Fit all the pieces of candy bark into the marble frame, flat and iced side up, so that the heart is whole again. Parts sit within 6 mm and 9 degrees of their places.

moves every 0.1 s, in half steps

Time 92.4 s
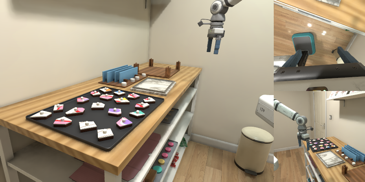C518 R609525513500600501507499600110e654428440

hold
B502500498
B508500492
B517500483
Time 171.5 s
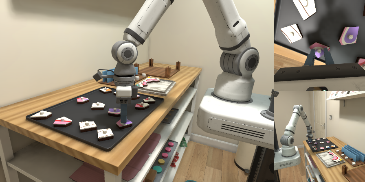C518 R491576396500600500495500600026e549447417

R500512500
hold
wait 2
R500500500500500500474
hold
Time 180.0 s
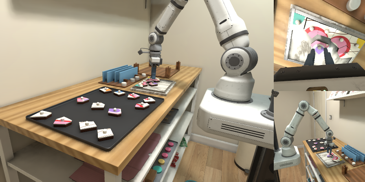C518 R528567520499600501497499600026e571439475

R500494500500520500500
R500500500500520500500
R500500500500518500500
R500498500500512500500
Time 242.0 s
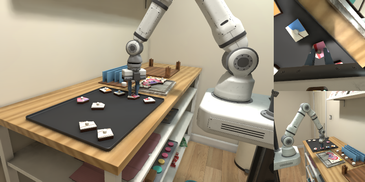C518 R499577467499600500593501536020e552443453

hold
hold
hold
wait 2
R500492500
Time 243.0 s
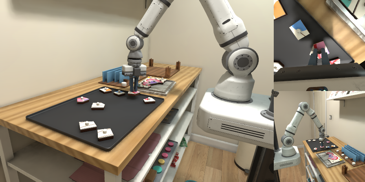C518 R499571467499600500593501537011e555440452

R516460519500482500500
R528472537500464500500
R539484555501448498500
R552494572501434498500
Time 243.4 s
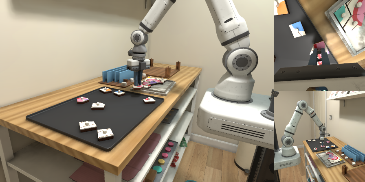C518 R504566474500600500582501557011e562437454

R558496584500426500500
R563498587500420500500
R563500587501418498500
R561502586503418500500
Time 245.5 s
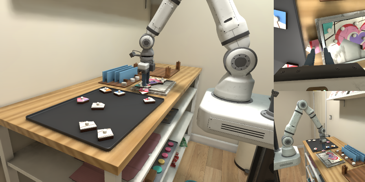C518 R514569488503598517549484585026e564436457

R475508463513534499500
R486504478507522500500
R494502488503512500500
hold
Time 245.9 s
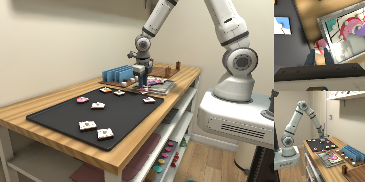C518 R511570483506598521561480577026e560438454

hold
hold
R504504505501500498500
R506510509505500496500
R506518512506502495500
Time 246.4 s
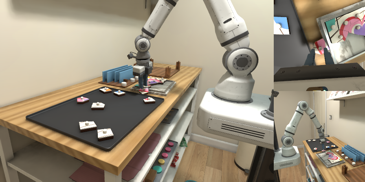C518 R512571484507597522561478576026e559438454

R506522509
R504522508502500497500
R504520505
R502514501
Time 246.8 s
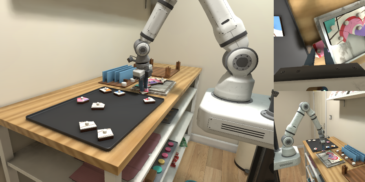C518 R513576486510596524560475576026e555441455

R500508500
R500504500
R500502500
hold
hold
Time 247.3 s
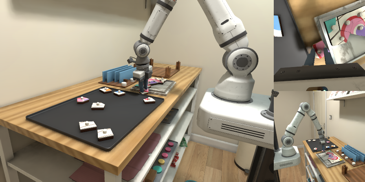C518 R513576486510596525560475576026e555441456

R500502500500500500474
hold
hold
hold
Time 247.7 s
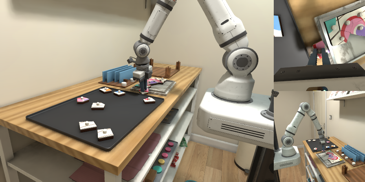C518 R513576486510596525560474576013e555441456

hold
hold
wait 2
R500494500
R500484500
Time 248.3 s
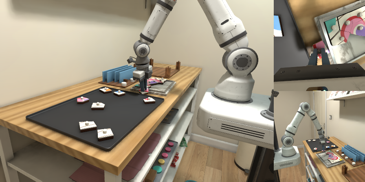C518 R513576486510596525560474576011e555441455

R502470501
R503462502500498500500
R506458509497492500500
R512462518494484501500
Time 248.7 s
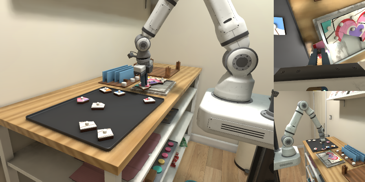C518 R513570486509597524559475577011e560438454

R525474537490468503500
R536486553485454504500
R545496564480442503500
R547500568480438500500
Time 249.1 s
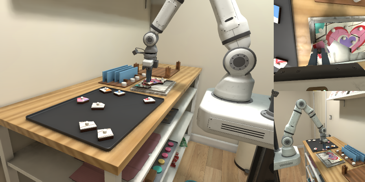C518 R521566498500599514529486595011e569435459

R548502567481438499500
R546504563484442496500
R538506550486452495500
R525506533491466496500
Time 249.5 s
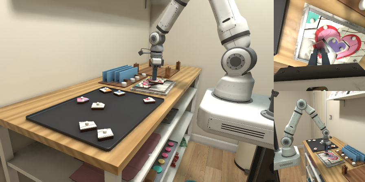C518 R529567509500600503493497600011e573436468

R513504517495482497500
R505504506498492499500
hold
hold
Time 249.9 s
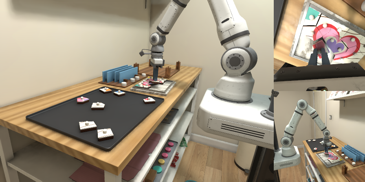C518 R530568511500600502487499599011e573436470

hold
R500502500
R500506500
R499512502
R500514500
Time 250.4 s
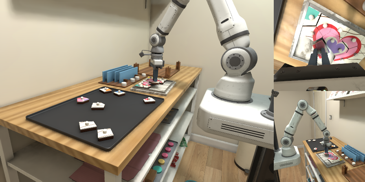C518 R530570511500600501487499599011e572437471

R500518500
R500518500
R500518500
R500516500
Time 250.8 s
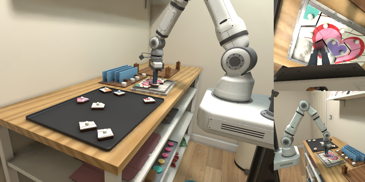C518 R530573511500600501487499599011e570439473

R497512500
R496508499
R497506500
R500504500
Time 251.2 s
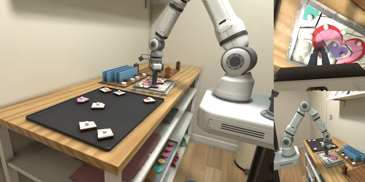C518 R530575511500600501487499599011e568440474

R500502500
hold
hold
R500500500500500500515
R500498500
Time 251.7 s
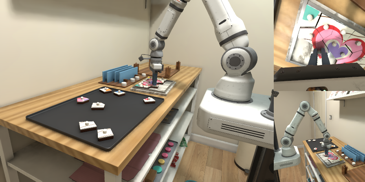C518 R530575511500600501487499599015e568440474

hold
R500498500
hold
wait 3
R500492500
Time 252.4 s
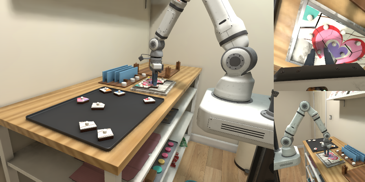C518 R530575511500600501487499599026e569440474

R500484500
R498474499
R495470497500502500500
R484470488500508500500
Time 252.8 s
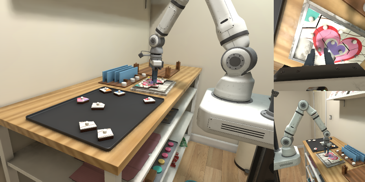C518 R529570511500600501489499599026e571438472

R469474478500518500500
R448484463500530500500
R429492451500540500500
R414498441498548499500
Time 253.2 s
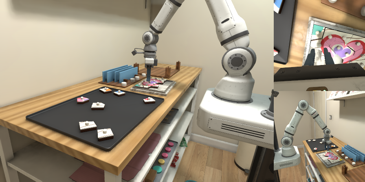C518 R518567503501600502511498599026e568437467

R406500435498552499500
R405500434499554502500
R405500434499554502500
R405500434499554502500
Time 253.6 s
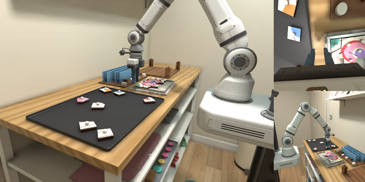C518 R501567491501600501542499591026e558441462

R403500433499554502500
R403500433499554502500
R403500433499554502500
R403500433499554502500
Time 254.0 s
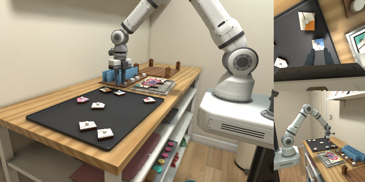C518 R479567475501600500576499565026e548446456

R403500433500554500500
R405500434500554500500
R405500434499554502500
R405502434500554503500
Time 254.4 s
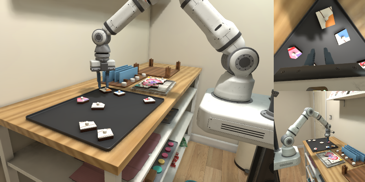C518 R462567463501600500593499537026e537455450

R406502435500554503500
R413504440500550503500
R426506449499542502500
R445508463499530502500
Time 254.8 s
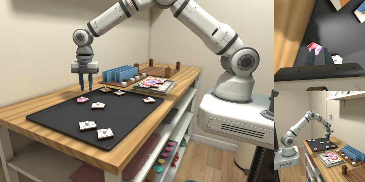C518 R444567451500600500600500503026e527465444

R465508477499520502500
R484506488
hold
R500502500500500500500
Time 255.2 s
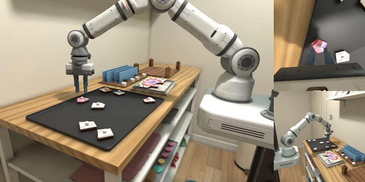C518 R440569448499600500600501494026e524470443

hold
hold
hold
R500506500
R500512500
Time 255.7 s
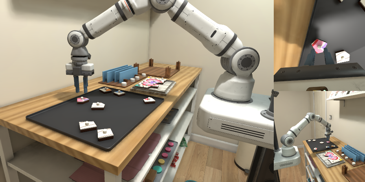C518 R440569448500600500600500494026e524470443

R500522500
R500528500
R500528500
R500524500
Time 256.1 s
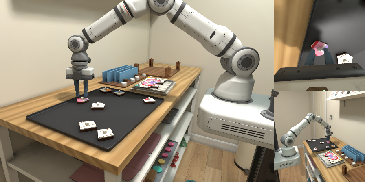C518 R440574448500600500600500494026e522472443

R500518500
R502512501
hold
hold
